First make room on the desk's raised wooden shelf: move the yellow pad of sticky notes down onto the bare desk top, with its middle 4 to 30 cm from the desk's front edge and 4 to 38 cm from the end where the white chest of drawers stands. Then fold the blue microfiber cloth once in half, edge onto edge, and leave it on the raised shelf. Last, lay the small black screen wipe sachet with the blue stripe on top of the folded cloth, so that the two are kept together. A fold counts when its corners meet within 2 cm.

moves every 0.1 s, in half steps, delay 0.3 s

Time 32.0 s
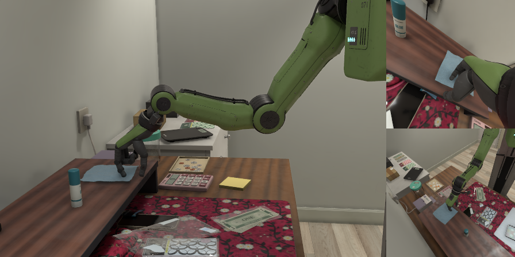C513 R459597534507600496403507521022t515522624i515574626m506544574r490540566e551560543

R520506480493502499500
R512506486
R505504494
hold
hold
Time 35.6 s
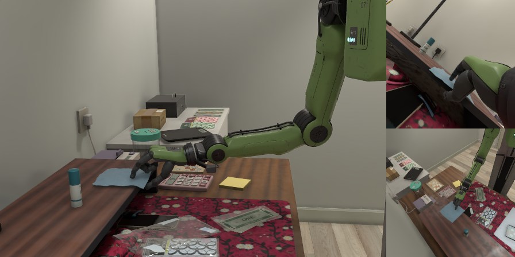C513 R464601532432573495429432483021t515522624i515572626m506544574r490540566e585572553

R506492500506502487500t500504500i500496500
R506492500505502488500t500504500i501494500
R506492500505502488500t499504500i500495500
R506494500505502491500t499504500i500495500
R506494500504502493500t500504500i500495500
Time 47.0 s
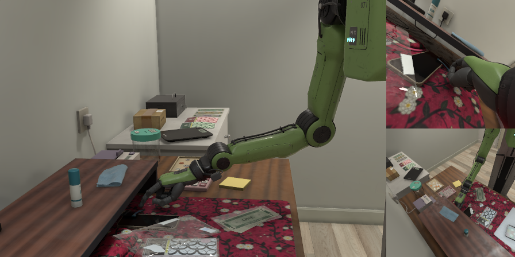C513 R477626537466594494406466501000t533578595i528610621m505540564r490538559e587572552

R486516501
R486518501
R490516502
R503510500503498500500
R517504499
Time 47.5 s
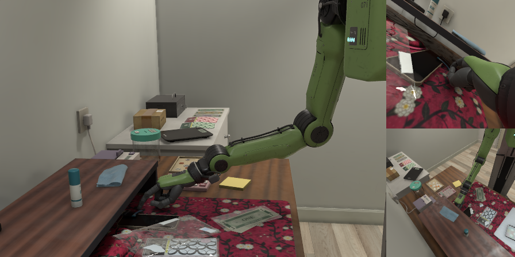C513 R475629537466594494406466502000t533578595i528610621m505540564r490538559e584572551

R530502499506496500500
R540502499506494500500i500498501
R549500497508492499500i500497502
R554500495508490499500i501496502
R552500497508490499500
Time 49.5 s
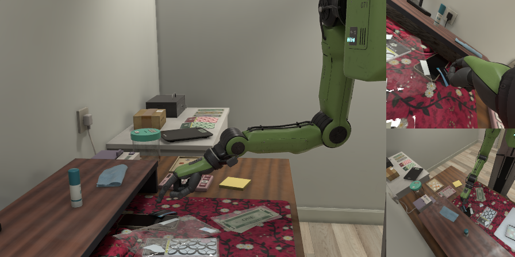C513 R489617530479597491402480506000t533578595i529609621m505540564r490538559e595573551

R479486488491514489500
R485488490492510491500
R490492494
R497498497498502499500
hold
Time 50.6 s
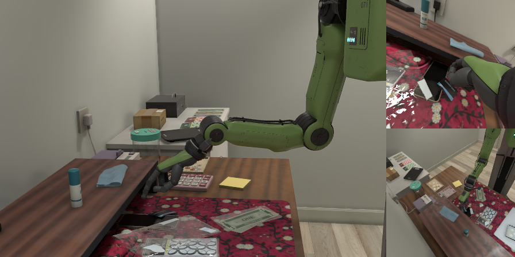C513 R482612525489597481403493523000t533577596i528610622m505540564r490538559e584573546

Rt486440506m500501506r500502506
Rt490466496m500502504
Rt495485496
hold
hold
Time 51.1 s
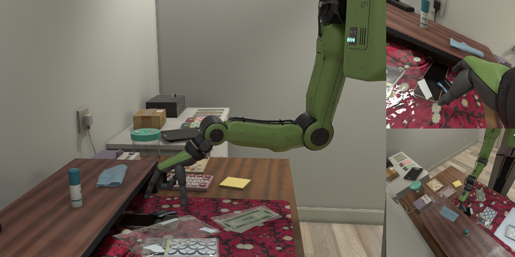C513 R482613525489597481403493523061t518498626i516606623m506542572r490540565e584573546

hold
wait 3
R497506503497504500500t500511502i500487502
R495512509494510498500t500517502i500481502
R494516510493512496500t500516501i500483501
R495516509493512499500t500511500i500488500
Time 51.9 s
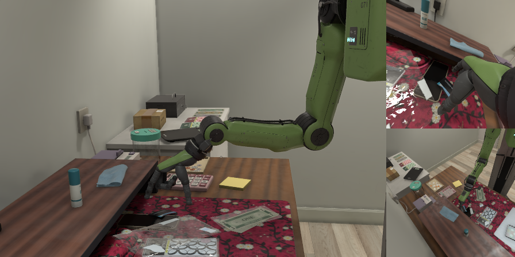C513 R482613525488597481403493523071t515488623i515605623m506544574r490540566e584573546

R495516509493510499500t500504500i500495500
R495514509494510498500t500503500
R495514506494510498500t500511500i500491500m500500499r500500499
R493516505496508499500t500502500i500499500m500500501r500501500
R495516503497504500500t500503500i500495500m500500501
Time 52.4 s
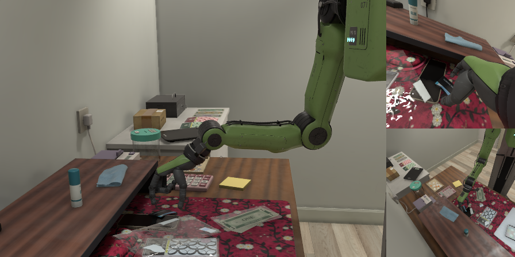C513 R481617527488596475406497533042t515507625i516583625m506544574r490540566e582573547

R494514500498502499500t500498500i500504500r500500501
R494514498
R495514496
hold
R498502499
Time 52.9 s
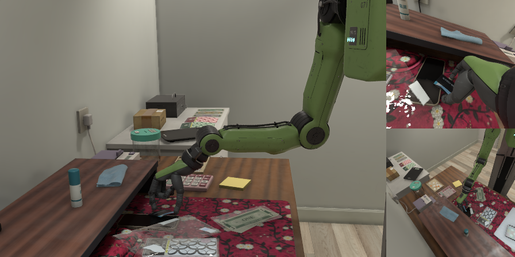C513 R479621528488595473408499538035t515512625i515580625m506544575r490540566e580572546

hold
R500502500
Rt500505500i499496500
Ri499495500
Rt500505500i500495500
Rt500505500i500496500
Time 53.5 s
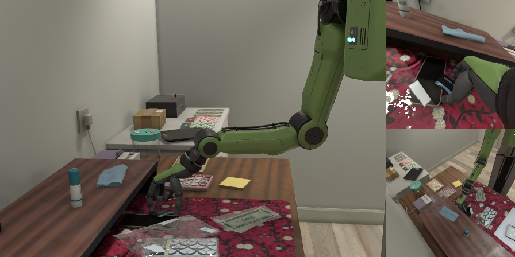C513 R479622527489595473407500538036t515511625i515582625m506544575r490540566e580572546

hold
Ri500498500
Rt500501500i500498500m500500499r500500499
Rt500501500
Rt500502500i500498500m500500498r500500498
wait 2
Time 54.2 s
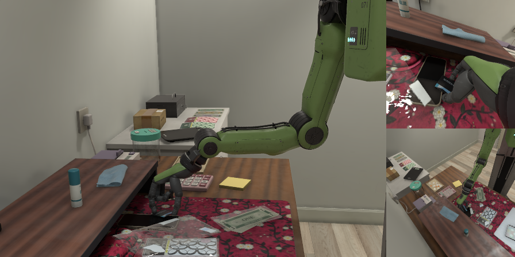C513 R479622527489595472407500538030t515515625i515575625m506544574r490540565e580572546

Ri500498500
R499500502
R500494503
R500488503t500503500
R500486503i500498500
R500484503
R500484503t500502500i500498500
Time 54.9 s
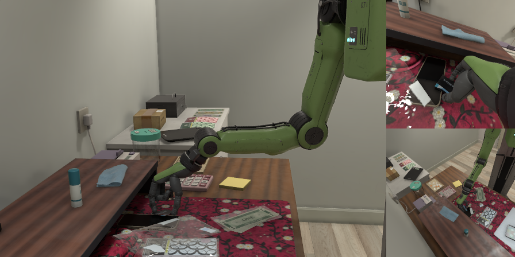C513 R479621528488595473407500538028t515516625i515574626m506544573r490540564e580572546

R500486503
R500492503500500500500t500502499i500498499
R500496500t500502499
Ri500498500
hold
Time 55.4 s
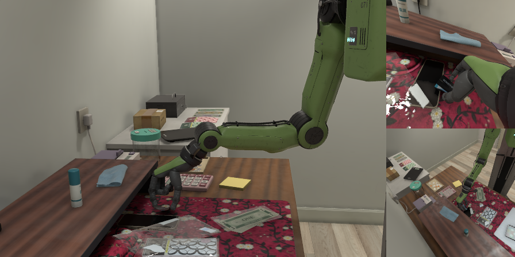C513 R479617528488596473408499538024t515518625i515572625m506543573r490540564e580572547

hold
hold
R503482500
R506464500503498500500
R508446499507496498500
R510432498507494498500
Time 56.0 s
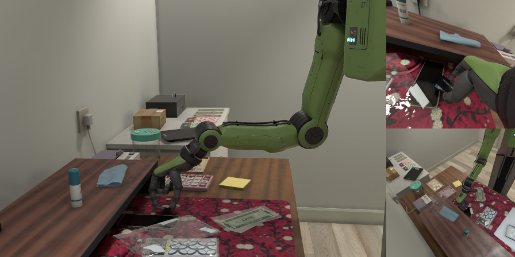C513 R479617528488596473408499538023t515519624i515571626m506543573r490540564e580572547

R507422498508494496500
R504420498511494496500
R486422501514490496500
R465428504516486493500
R442450506519484490500
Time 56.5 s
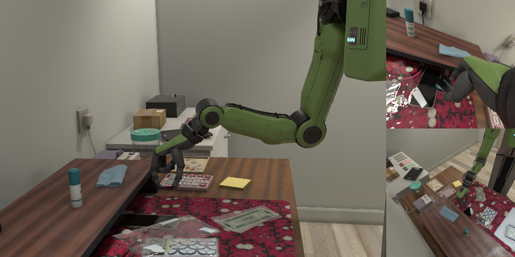C513 R481600528491597479406498534023t515519624i515571626m506543573r490540564e579572548

R426472511522480490500
R416486513519480490500
R415492514519480490500
R417498514516480490500
R420502514515480492500
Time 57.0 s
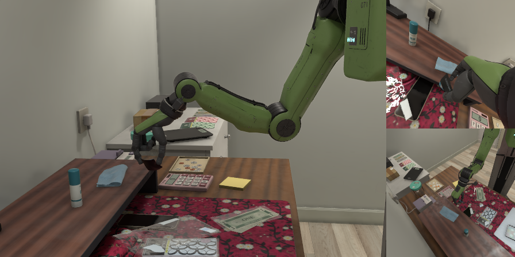C513 R468586531500600495402501520023t515519624i515571626m506543573r490540564e561566545

R433510511511482493500
R448520509510486495500
R466532506505490497500
R478536505504494498500
R487534502503496500500
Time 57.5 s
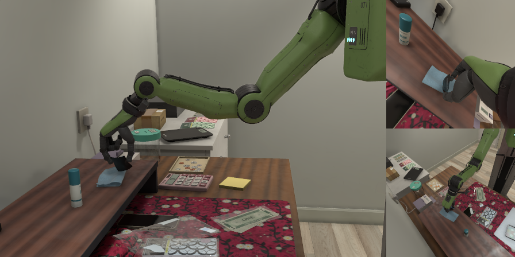C513 R447588535510599510400509502023t515519624i515571626m506543573r490540564e538550540

R493526499
R498516499
R500504500500500500500
hold
hold
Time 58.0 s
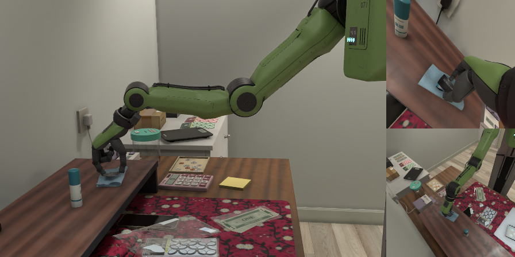C513 R443596536510599512401510498023t515519624i515571626m506543573r490540564e535547539

hold
Rt500499500i500502500m500500501r500500501
Rt500496500i500507500
R497498500t500494501i500509500m500500502r500500502
Ri500508500m500500501r500500501
R500500500t500496500
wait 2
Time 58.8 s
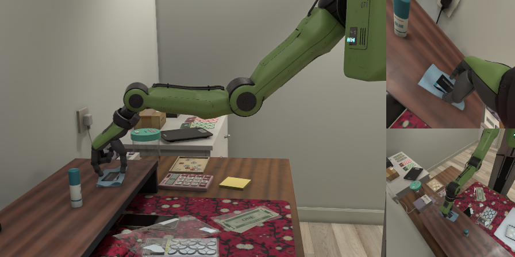C513 R443595536510599512401511498032t515514625i515579626m506543574r490540566e535546539

hold
R498498499
hold
R498498499
hold
R497498500
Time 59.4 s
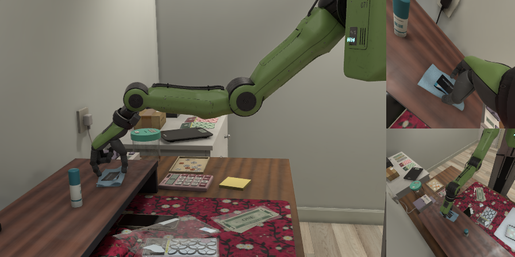C513 R443595536510599512401511498035t515512624i515581626m506543574r490540566e535546539

R497496500
R500484500
R503468500
R513452498
R527440496
R545442493500502500500
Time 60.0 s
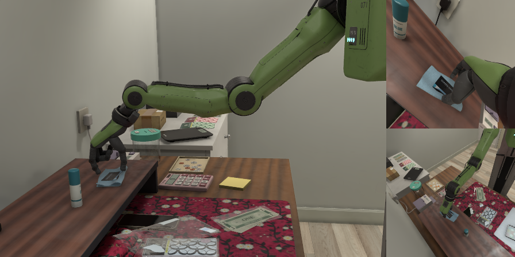C513 R443592536510599512401510498035t515512624i515581626m506543574r490540566e534546539

R556450492
R555458491
R548466493
R539474494
R529480496498502499500
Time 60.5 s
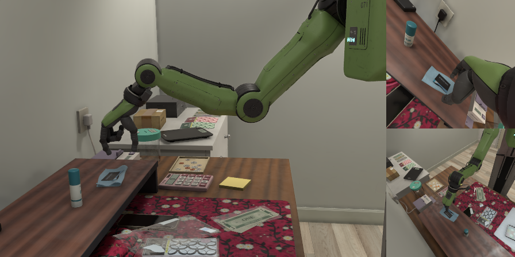C513 R454577534510599512400510499035t515512624i515581626m506543574r490540566e541552541

R517490496
hold
hold
hold
hold
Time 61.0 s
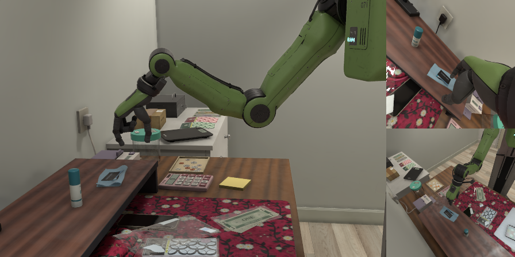C513 R461573533510599511401510500035t515512624i515581626m506543574r490540566e544555542

hold
hold
hold
hold
hold
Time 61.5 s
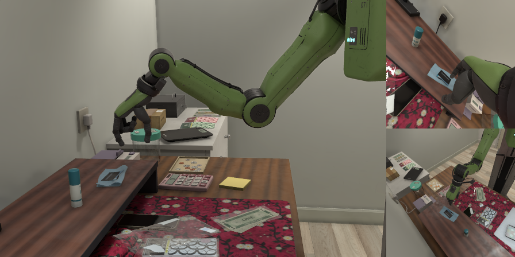C513 R461573533510599511401510500035t515512624i515581626m506543574r490540566e544555542

hold
hold
hold
hold
hold
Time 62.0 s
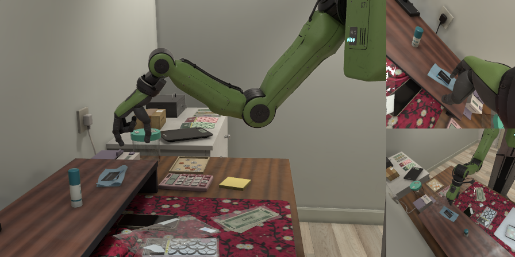C513 R460573533510599511401510500035t515512624i515581626m506543574r490540566e544555542

done
